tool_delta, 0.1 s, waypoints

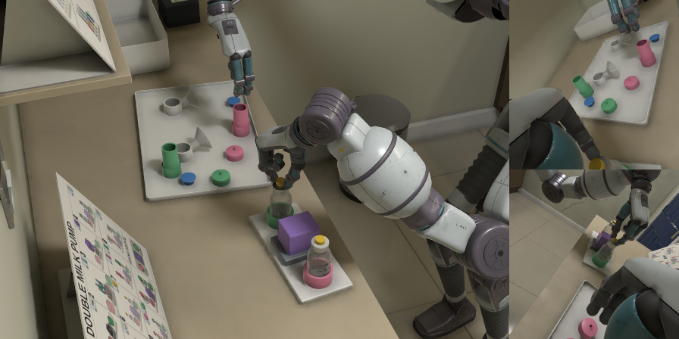R -54 1054 1627, 1 100 -2, 25 -3 -97, 56, tips 21 19 153, 33 95 155, 9 95 155. L 41 1075 1276, 1 100 -1, 82 -1 -58, 6, tips 22 -40 152, 24 -76 155, 9 -55 79. Base. Camera 1213, -1 64 77, 100 1 0

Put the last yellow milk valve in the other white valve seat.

R500500500500502501496t500504500i500499500m500501500 L500500500501500500494t500498500i500502500m500501501 B500500500
